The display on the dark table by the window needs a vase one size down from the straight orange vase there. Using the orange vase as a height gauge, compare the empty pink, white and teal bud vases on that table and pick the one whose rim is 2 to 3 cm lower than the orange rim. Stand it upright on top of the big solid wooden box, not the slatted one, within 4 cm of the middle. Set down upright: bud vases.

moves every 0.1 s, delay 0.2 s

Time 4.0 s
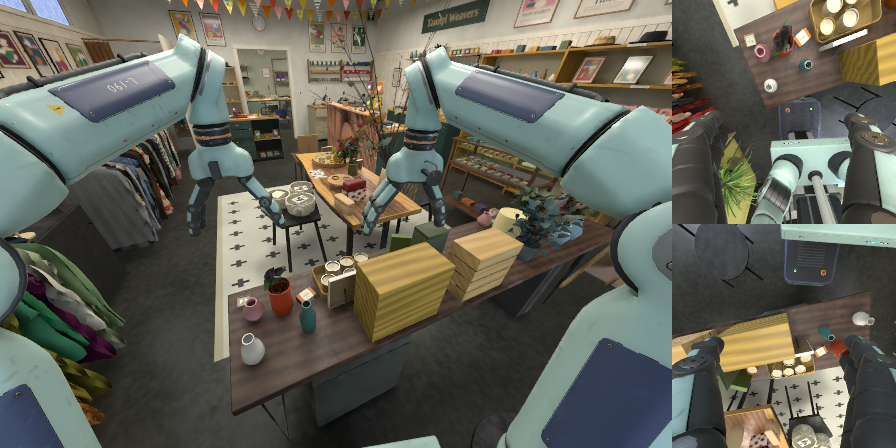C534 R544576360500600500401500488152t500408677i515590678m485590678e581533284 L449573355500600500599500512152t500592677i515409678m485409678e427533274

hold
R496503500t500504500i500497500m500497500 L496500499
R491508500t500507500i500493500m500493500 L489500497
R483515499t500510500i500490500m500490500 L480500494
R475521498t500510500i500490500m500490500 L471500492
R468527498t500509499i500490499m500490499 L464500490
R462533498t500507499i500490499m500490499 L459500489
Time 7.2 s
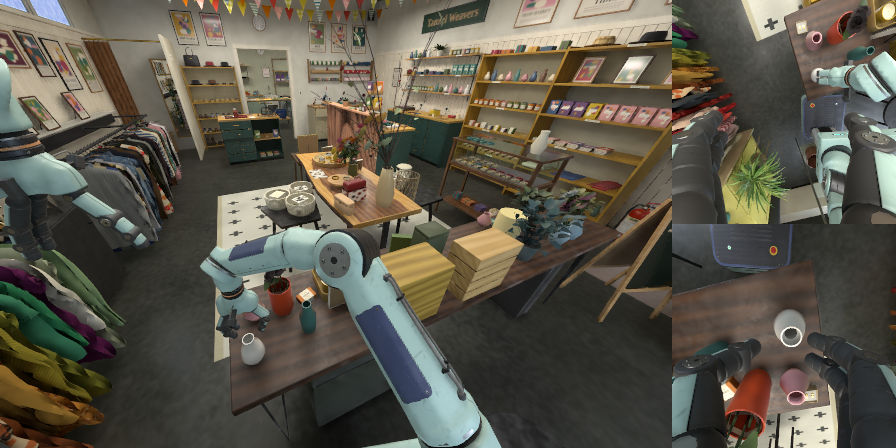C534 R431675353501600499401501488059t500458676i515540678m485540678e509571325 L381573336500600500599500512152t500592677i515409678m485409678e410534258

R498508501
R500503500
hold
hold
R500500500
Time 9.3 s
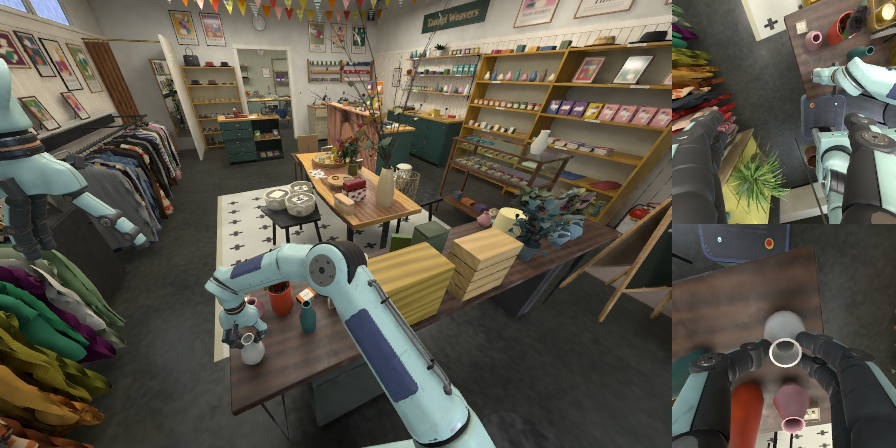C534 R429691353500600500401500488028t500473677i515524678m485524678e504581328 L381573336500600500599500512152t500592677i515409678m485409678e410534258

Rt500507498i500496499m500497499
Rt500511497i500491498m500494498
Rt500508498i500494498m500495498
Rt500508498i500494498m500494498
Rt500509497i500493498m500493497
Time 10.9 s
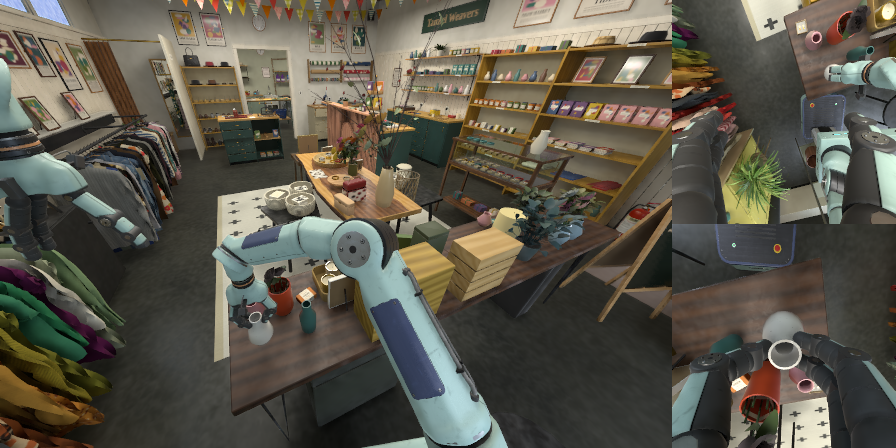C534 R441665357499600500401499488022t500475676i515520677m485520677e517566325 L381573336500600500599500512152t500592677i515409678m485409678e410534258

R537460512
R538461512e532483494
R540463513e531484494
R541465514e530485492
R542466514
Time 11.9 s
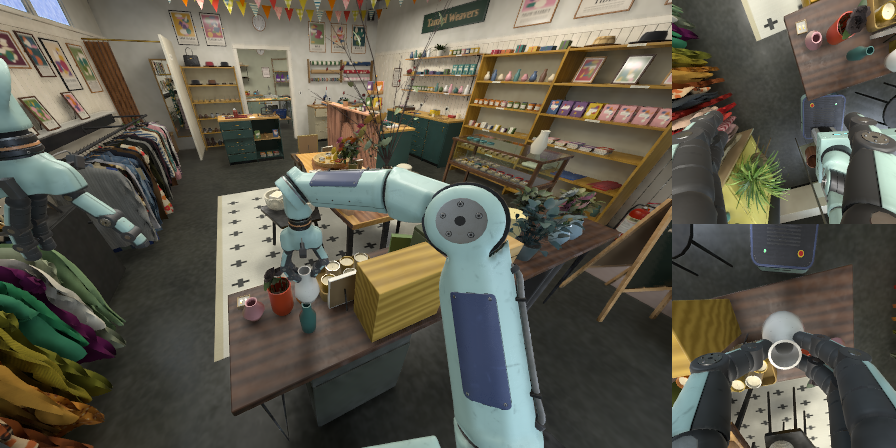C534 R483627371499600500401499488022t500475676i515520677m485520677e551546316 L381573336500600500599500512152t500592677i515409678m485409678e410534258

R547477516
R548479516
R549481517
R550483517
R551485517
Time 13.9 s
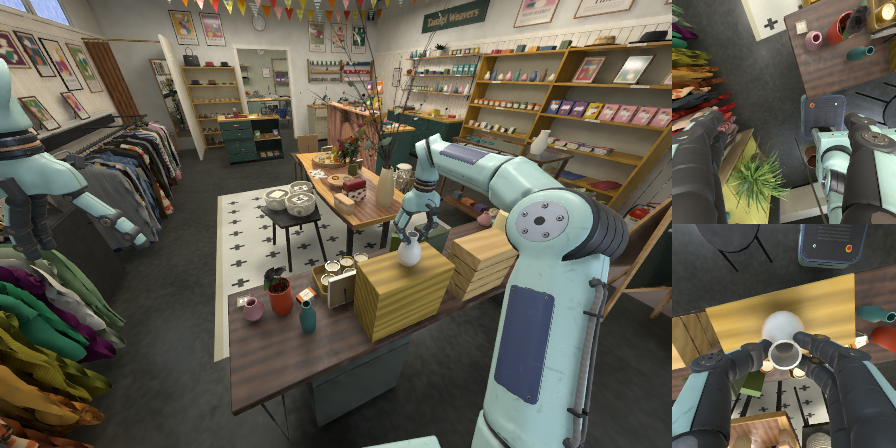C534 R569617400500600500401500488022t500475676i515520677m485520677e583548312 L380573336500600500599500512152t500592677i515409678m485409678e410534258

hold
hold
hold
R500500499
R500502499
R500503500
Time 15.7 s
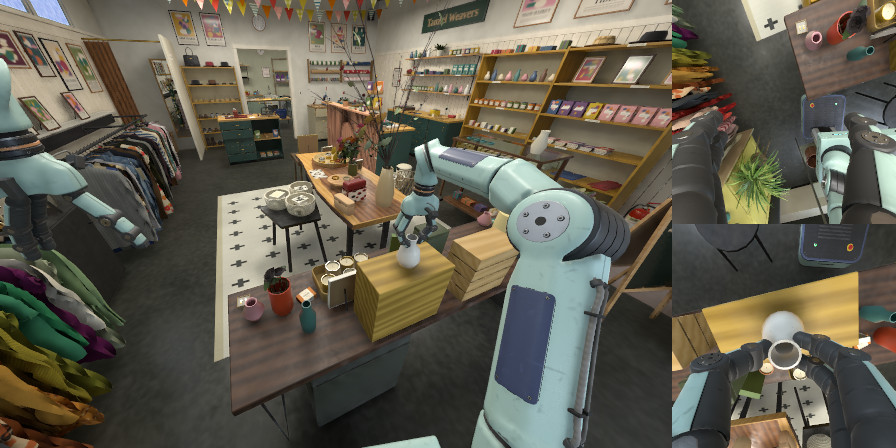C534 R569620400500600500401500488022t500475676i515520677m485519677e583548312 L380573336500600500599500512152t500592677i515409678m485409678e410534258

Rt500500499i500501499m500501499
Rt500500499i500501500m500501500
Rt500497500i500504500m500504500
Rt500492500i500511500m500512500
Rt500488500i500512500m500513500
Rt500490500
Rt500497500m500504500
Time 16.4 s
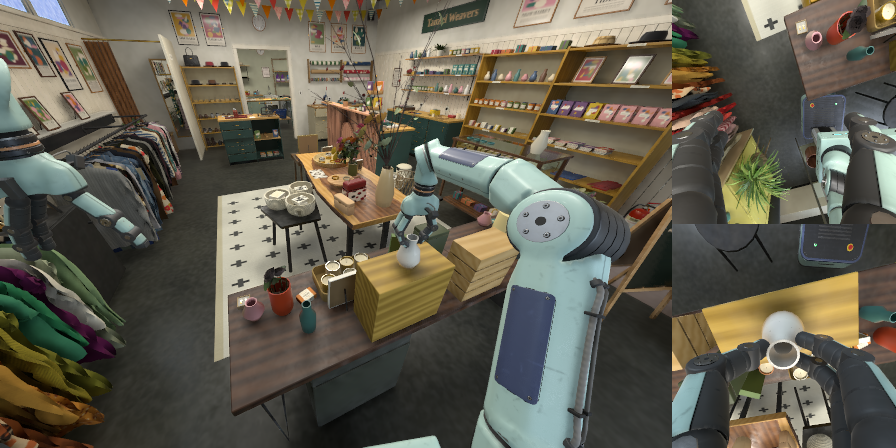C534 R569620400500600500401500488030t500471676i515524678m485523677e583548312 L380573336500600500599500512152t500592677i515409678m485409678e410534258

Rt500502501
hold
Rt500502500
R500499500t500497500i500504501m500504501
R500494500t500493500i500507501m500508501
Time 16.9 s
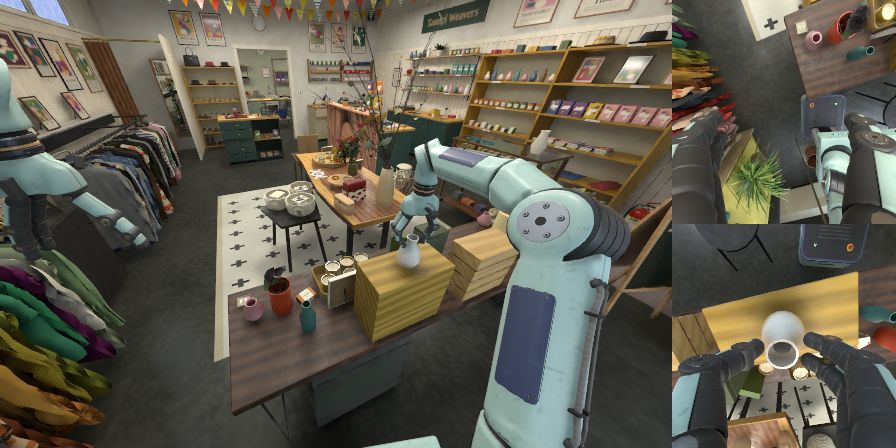C534 R569620400500600500401500488049t500463677i515535678m485534678e583548313 L380573336500600500599500512152t500592677i515409678m485409678e410534258

R500487499t500490500i500510500m500510500
R500478499t500489500i500511500m500511500
R500471497t500491500i500510500m500510500
R499466491t500494500
R498464483
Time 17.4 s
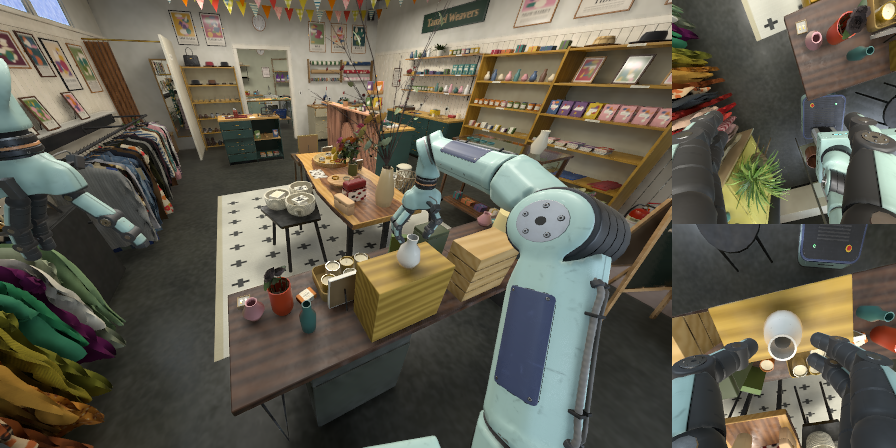C534 R569613400500600500401500488071t500452677i515546678m485546678e583547312 L381573336500600500599500512152t500592677i515409678m485409678e410534258

R498468472
R498476466
R497486467
R498493473
R498497481
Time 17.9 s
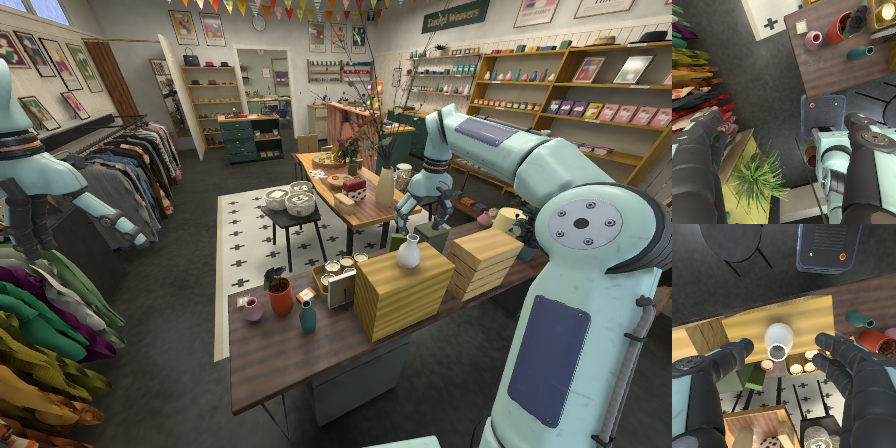C534 R568597388500600501401500488079t500448677i515550678m485550678e583541302 L381573336500600500599500512152t500592677i515409678m485409678e410534258

R499498488
hold
hold
R500500500
hold
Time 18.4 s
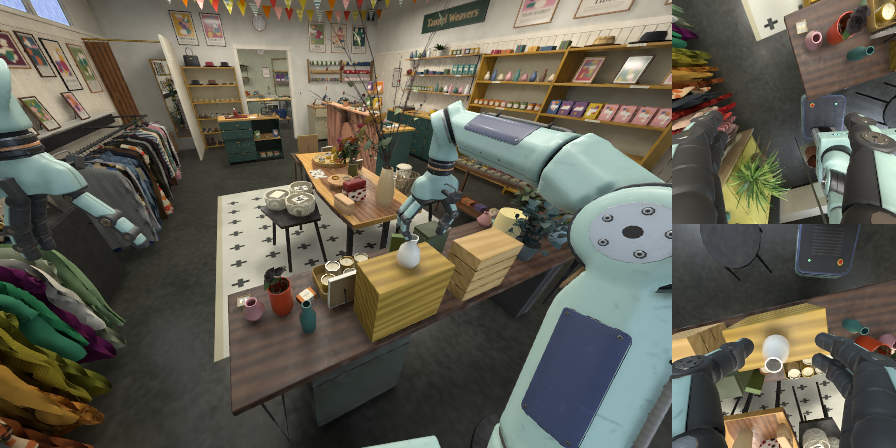C534 R567596380500600500401500488079t500448677i515550678m485550678e584537294 L380573336500600500599500512152t500592677i515409678m485409678e410534258

hold
hold
hold
hold
hold
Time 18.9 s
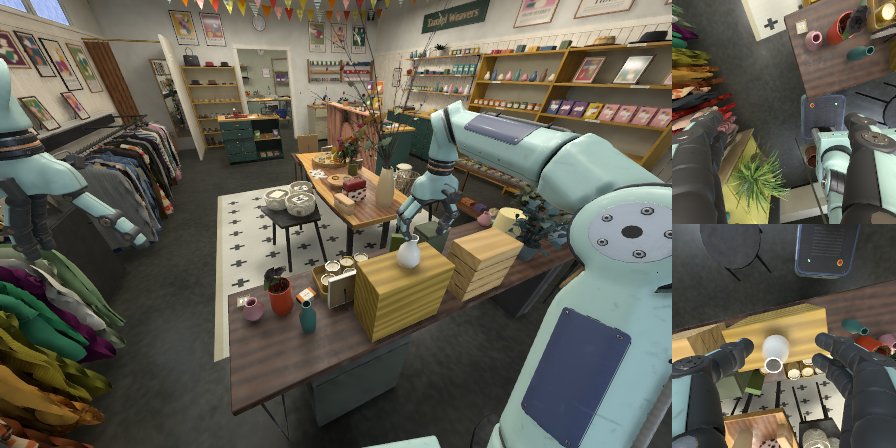C534 R567596380500600500401500488079t500448677i515550678m485550678e584537294 L380573336500600500599500512152t500592677i515409678m485409678e410534258

hold
hold
hold
hold
hold
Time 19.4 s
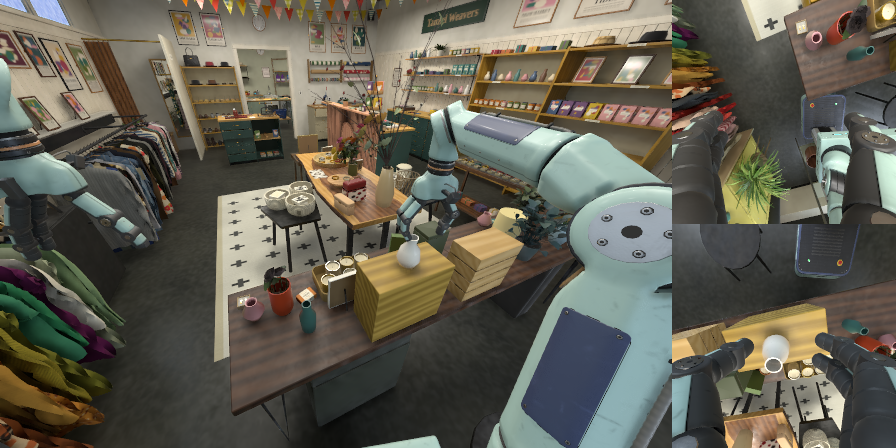C534 R567596380500600500401500488079t500448677i515550678m485550678e584538294 L381573336500600500599500512152t500592677i515409678m485409678e410534258

done
